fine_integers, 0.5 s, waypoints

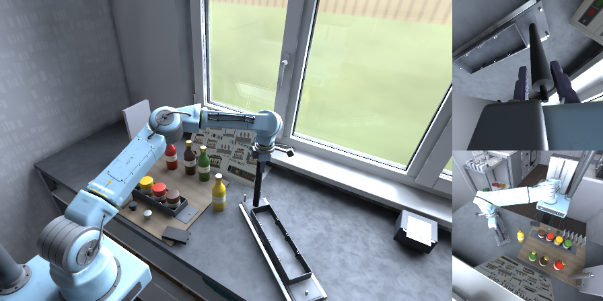R 642 -248 251, 0 0 -100, 79 61 0, 34. Base. Camera -82 -540 886, 69 43 -58, 54 -84 1
64231,-24839,25051,-13914,-28166,-26,3393,0,0,0

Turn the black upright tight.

65867,-25259,24986,3489,-31151,-65,3393,-1,-35,0
